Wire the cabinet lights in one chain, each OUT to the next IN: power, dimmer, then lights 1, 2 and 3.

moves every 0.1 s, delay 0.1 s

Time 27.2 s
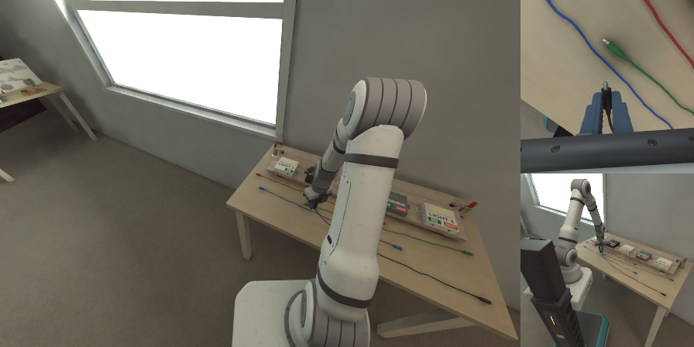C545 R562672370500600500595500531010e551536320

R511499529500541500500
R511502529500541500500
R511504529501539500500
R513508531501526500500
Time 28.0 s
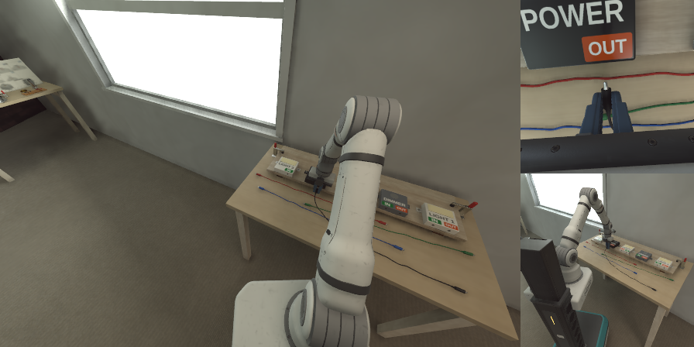C545 R572675394500600500589500454010e557548333

hold
hold
hold
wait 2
R502501501
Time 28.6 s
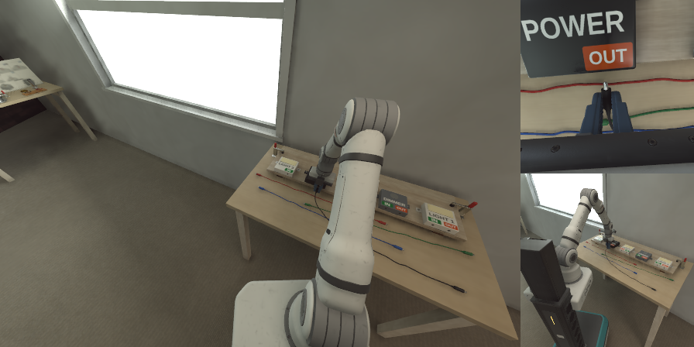C545 R573676396500600500589500454010e557549335

R504500503
R505501503
R505501503
R504501503
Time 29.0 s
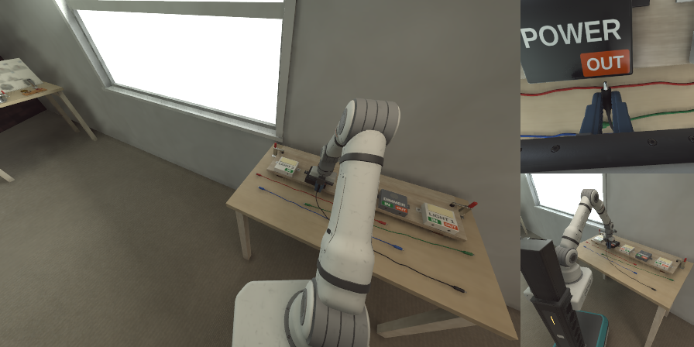C545 R574676397500600500589500454010e558550335

R504500504
R503500505
R503501505
R503501505
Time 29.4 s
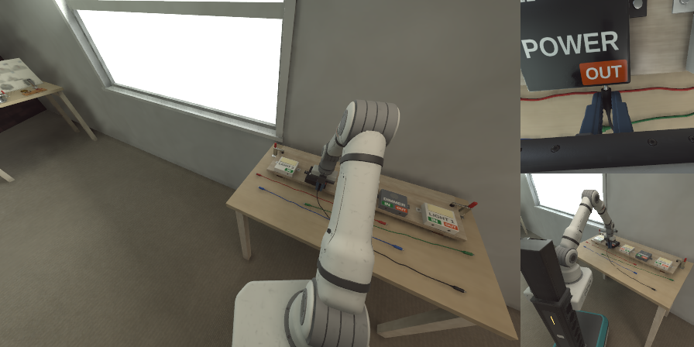C545 R576676399500600500589500454010e559551336

R503502506
R503502506
R504502507
R504502508
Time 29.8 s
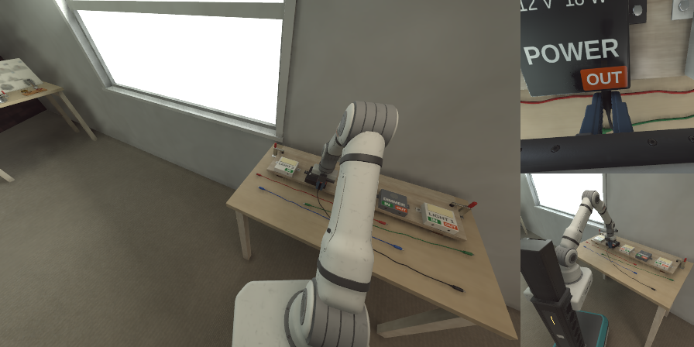C544 R577676401500600499589500454010e560552337

R504502509
R505502510
R506502512
R501502502501500499500
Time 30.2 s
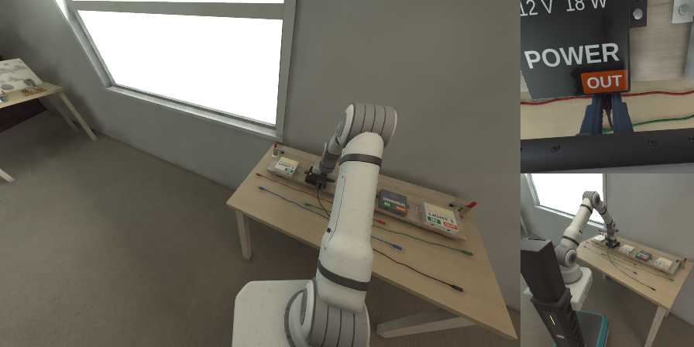C544 R577676402499600498589500454010e560553339

hold
hold
hold
R501502502501500500500
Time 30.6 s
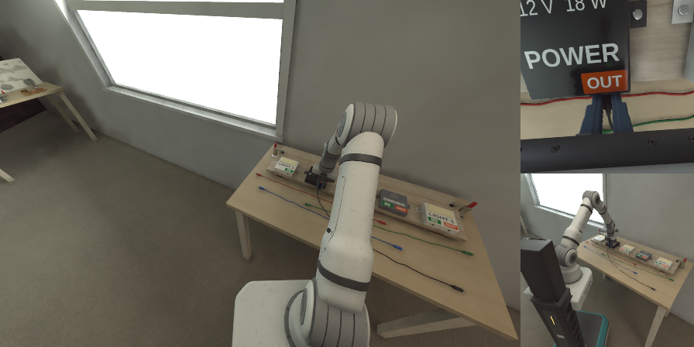C544 R577676401500600498589499454010e560553338

hold
R500501501502500499500
hold
R499501500501500500515
hold
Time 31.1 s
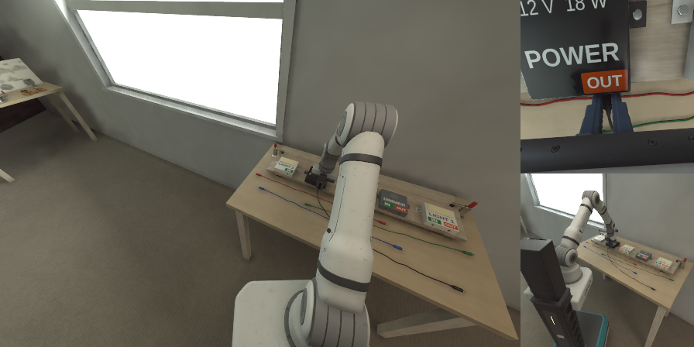C545 R577676401500600500589500454010e559552337

hold
hold
R500501499
hold
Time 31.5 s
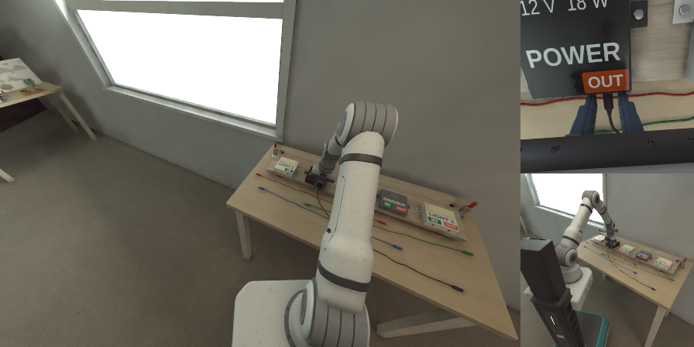C545 R577676401500600500589500454025e559552337

R501495498
R501484495500501500500
R509479485500505500500
R524486469500512500500
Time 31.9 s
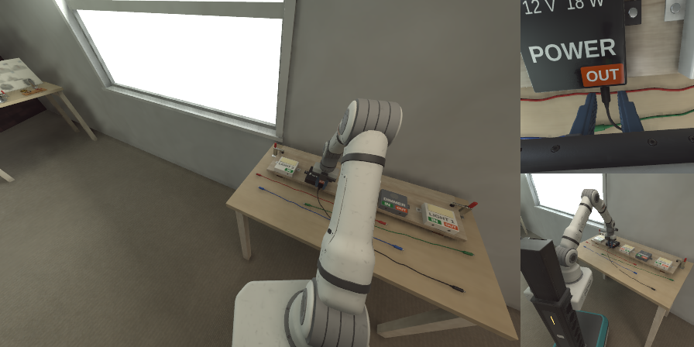C545 R577671399500600500588500453025e559550335

R538495458500518500500
R543499454500520500500
R543500453500520500500
R543501453500520499500
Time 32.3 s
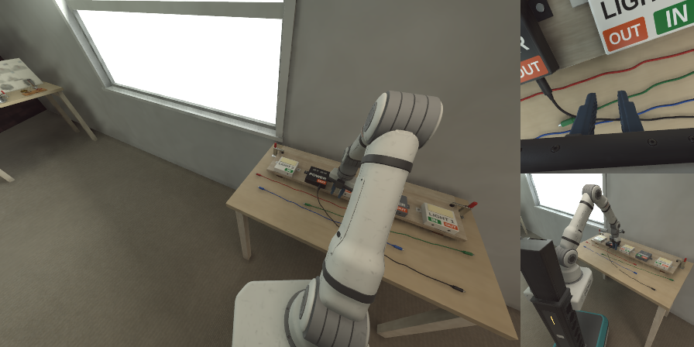C545 R593669381500600500573500432025e566543325

R543501453500519499500
R543501453500519500500
R543500453500520500500
R543501453499520499500
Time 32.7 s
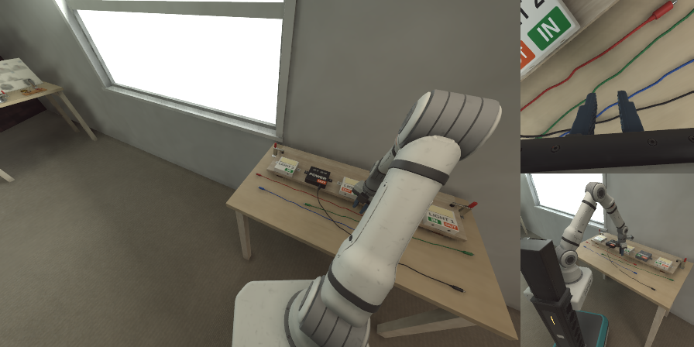C545 R612669361500600501550501413025e576539315

R543501453499520499500
R544501454500519499500
R544500454500519500500
R543501454499520500500
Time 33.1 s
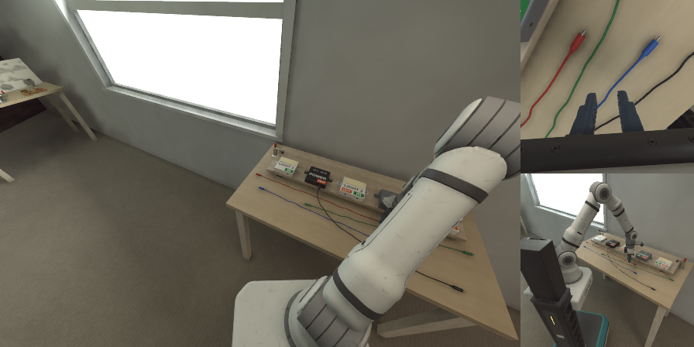C545 R631669341501600501522501403025e585538304

R543501454499520499500
R543501453500520499500
R544501453500520499500
R544501453499519499500
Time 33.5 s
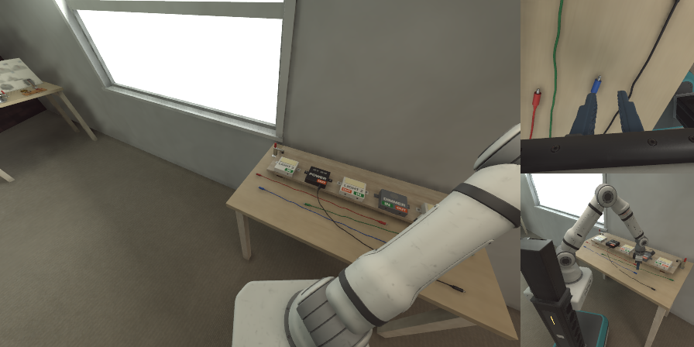C545 R650669321501600501492501400025e595540294

R543501454499519500500
R543501454500520500500
R541506457500518499500
R534515463499514499500
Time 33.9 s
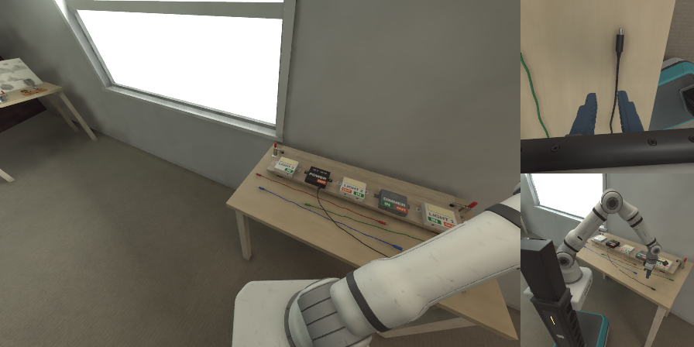C545 R669669301501600500463501407025e604544284

R524521474499509499500
R514520486
R506514494
R502507498
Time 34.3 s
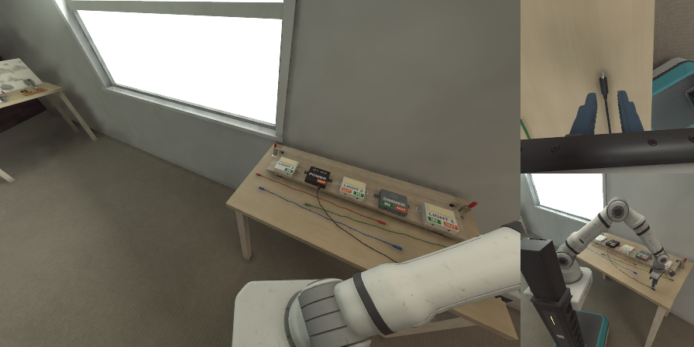C545 R678676291502600500453500412025e613551279

hold
hold
hold
hold
R500510503500500501500
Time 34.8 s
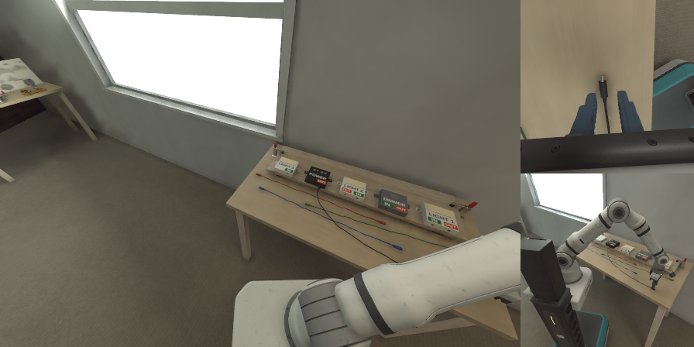C545 R679677291502600499454500411025e614552278

R499520506501500502500
R500524506
R500521503
R500514501
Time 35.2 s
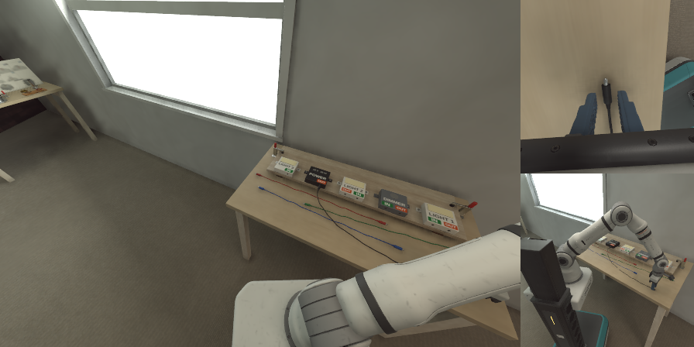C545 R679685293500600500454500411025e617557280

R500509500500500500475
R500505500
hold
hold
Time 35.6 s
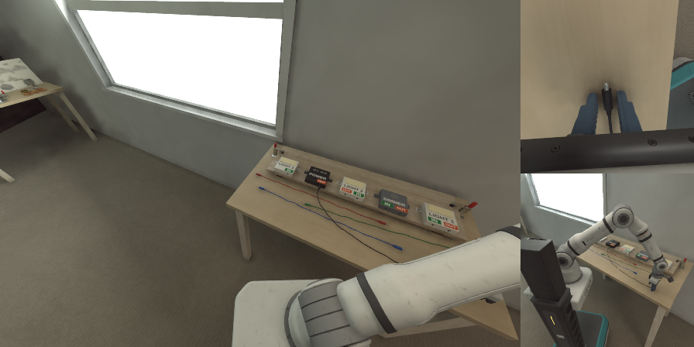C545 R679688293500600500454500411019e619559280

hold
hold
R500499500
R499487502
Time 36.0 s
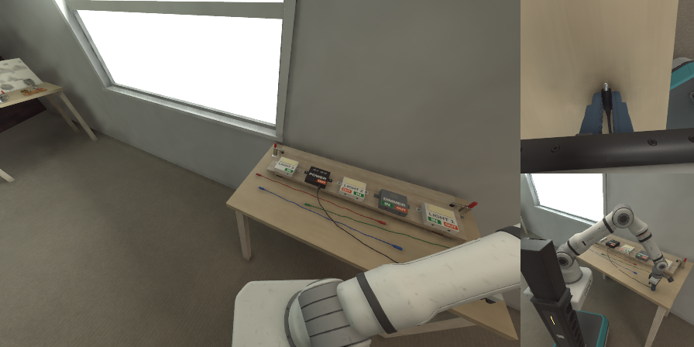C545 R679688293500600500454500411011e619559280

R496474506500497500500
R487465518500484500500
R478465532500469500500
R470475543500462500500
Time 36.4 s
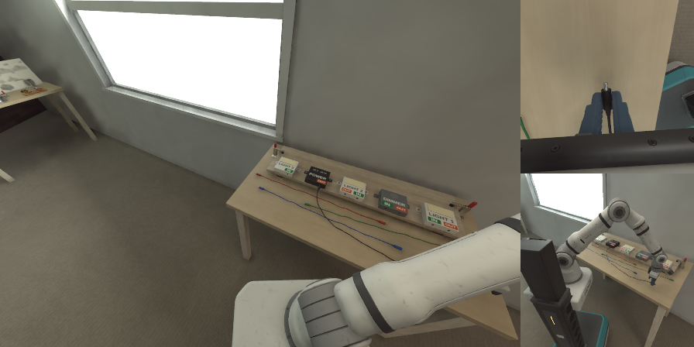C544 R675676298501600500469500405012e614553281

R465487549500460501500
R464496552500460501500
R464499553500461500500
R463501552500461500500
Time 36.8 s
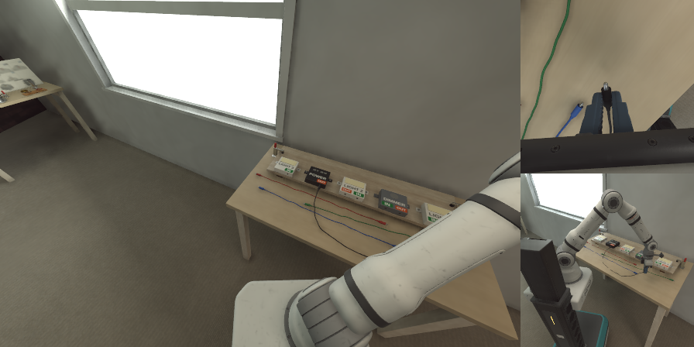C545 R660671319500600500528500404011e603545291

R463501552500461501500
R464501553500461501500
R467503553501462500500
R481508549501472500500
